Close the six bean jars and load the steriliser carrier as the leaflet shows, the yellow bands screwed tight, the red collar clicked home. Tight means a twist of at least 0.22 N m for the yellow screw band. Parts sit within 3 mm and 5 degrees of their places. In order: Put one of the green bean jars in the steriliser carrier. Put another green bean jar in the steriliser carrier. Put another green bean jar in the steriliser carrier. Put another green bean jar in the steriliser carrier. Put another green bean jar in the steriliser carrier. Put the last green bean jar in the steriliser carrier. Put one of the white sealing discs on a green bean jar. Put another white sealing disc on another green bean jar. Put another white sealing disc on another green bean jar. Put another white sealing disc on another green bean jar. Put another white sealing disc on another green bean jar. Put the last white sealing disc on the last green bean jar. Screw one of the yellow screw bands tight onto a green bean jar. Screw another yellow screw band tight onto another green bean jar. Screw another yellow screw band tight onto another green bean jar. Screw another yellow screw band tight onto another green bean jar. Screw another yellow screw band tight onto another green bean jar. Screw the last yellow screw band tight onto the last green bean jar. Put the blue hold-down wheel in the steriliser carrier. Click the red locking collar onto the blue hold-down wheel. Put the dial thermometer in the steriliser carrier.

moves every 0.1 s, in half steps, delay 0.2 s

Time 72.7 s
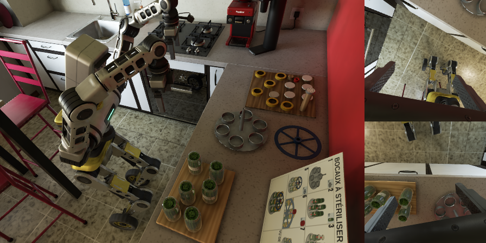C546 R470636408500600500516500599110e411602372 L479630486500600500484500401110e425609519

hold
R500496500 L500496500
R500488500e500488500 L500488500e500488500
R500476500e500474500 L500476500e499474502
R500464500e500462500 L500464500e499462502
R500454500e502458501 L500454500e501456498
R500444500e503458503 L500444500e501452492
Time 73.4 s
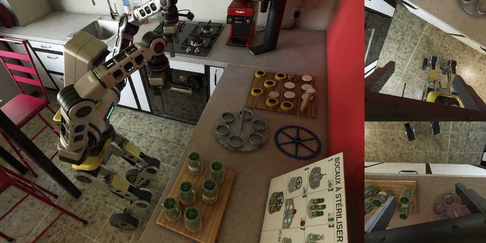C546 R470631408500600500516500599110e411597372 L479625486500600500484500401110e425604519

R500450500e501458503 L500448500e500456494
R500456500e499458502 L500456500e501458498
R500460500e500458500 L500460500e499458502
R500460500e500458500 L500462500e499458502
R500460500e500458500 L500460500e499460502
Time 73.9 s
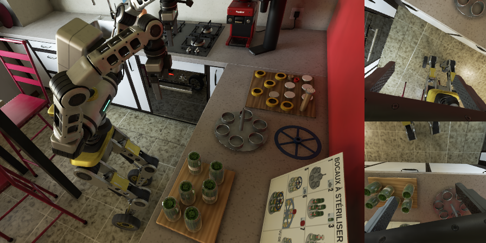C546 R470617408500600500516500599110e411586373 L479611486500600500484500401110e425592518

R500458500e500458500 L500458500e500460500
R500458500e500458500 L500458500e500458500
R500458500e500458500 L500458500e500458500
R500460500e501458498 L500460500e499458502
R500460500e500458500 L500460500e499458502
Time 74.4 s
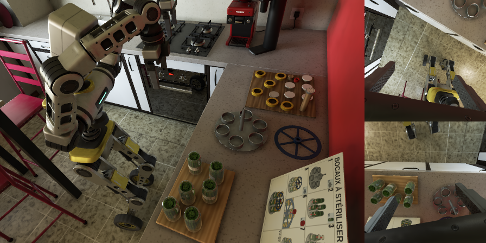C546 R470607408500600500516500599110e411575373 L479601486500600500484500401110e425581518

R500460500e500458500 L500460500e499458502
R500458500e500458500 L500458500e500458500
R500460500e500458500 L500460500e499458502
R500466500e499458497 L500466500e500460506
R500478500e498466495 L500478500e499470508
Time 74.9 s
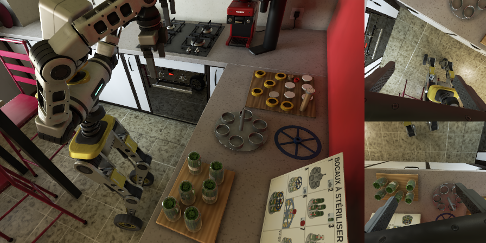C546 R470596408500600500516500599110e411564373 L479590486500600500484500401110e425570518

Re499482497
hold
hold
hold
hold
L487524516500498500500
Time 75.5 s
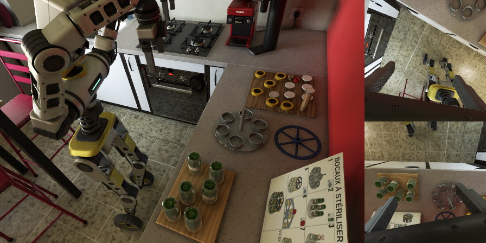C546 R470594408500600500516500599110e411559372 L479588486500600500484500401110e424566519

L472552536500494500500
L461572553500492500500
L457580558500492500500
L455586557500492500500
L455586559500492500500e454560572
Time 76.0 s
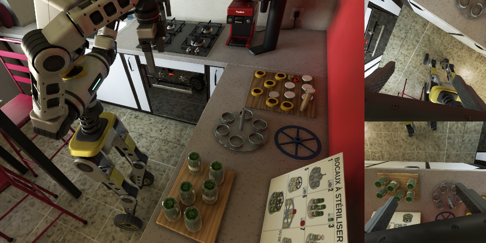C546 R470594408500600500516500599110e411559372 L472601496501600500489500401110e417573534

L456584560499490502500e447558563
L455584559499490502500e443558555
L455584559500492500500e441564550
L455582557500492500500e446578547
L462572552501492503500e464586542
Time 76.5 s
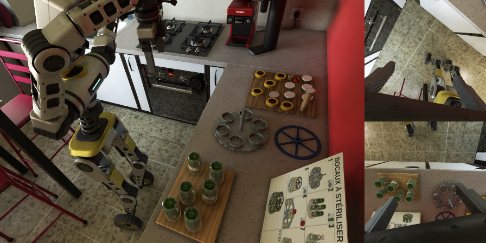C546 R470594408500600500516500599110e411559372 L460625511501600500497500400110e403590551

L468562541501494503500e464562526
L472556538502494501500e441516507
L464564546502494501500e413482491
L459574555502492501500e405476483
L455582559502490501500
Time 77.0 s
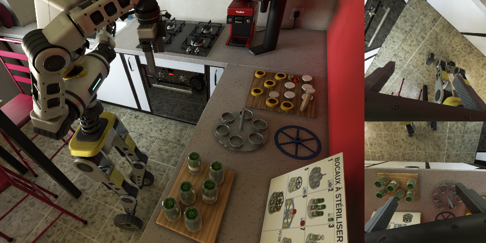C546 R470594408500600500516500599110e411559372 L451643523500600500503500400110e388601556

L455586557500490500500
L465580544
L480568524499496502500
L507544483501500503500
L534522442502504501500
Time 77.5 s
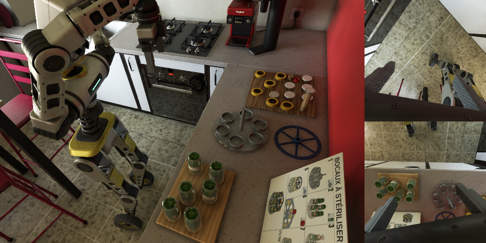C546 R470594408500600500516500599110e411559372 L441663535500600499509499400110e372599552

L553506418502508501500
L561498408500508500500e618570534
L561496408498508499500e633596523
L559494412498508499500e640618507
L557496411500508500500e649626482
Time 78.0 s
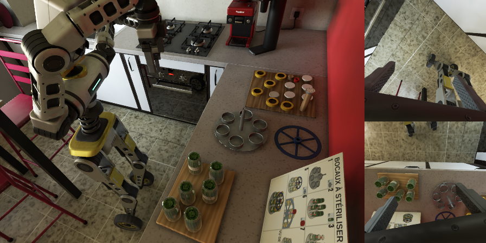C546 R470594408500600500516500599110e411559372 L454666515500600500503500400110e397613559

L558496409500510500500e647612456
L560494405500510500500e638574437
L560494404500510500500e621534430
L563494402500510500500e607502427
L562496404498510499500e592480427
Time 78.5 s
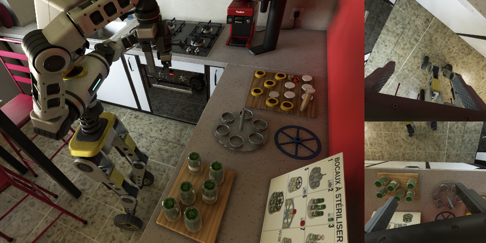C546 R470594408500600500516500599110e411559372 L470664491499600500495500400110e434636548

L562496404498510499500e578472430
L562494404499510497500e571458425
L557496411499510497500e559452429
L548496424498508499500e544460440
L534498449498506499500e528478457
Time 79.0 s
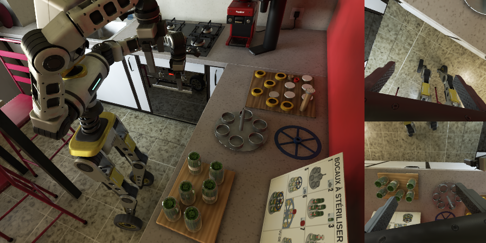C546 R470594408500600500516500599110e411559372 L488663464500600501486501401110e455628528

L515500478
hold
L500500500
hold
R493504486
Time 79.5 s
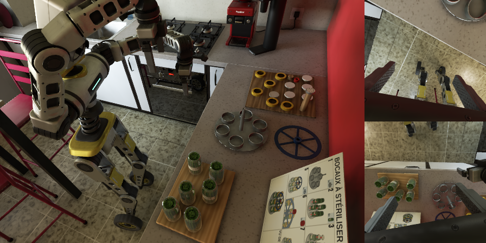C546 R470594408500600500516500599110e411559372 L491662460500600500484500401110e459625522

R480512464e489502446
R467520442e486510410
R460526423e481518393
R456526417e468520397
R454526417e467528400
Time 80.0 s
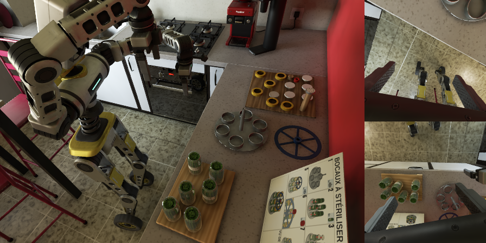C546 R464598397500600500516500599110e407561356 L491662460500600500484500401110e459625522

R453526419
R454530417
R454528417e462544418
R454528417
R459526425
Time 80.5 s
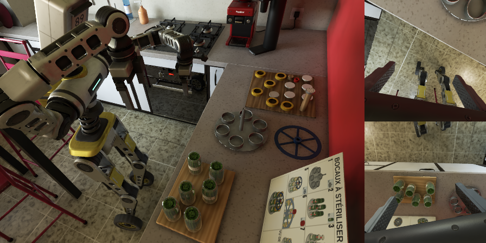C546 R452605375501600500516500599110e397570331 L491662460500600500484500401110e459625522

R466522439
R477514461
R490506481
hold
hold
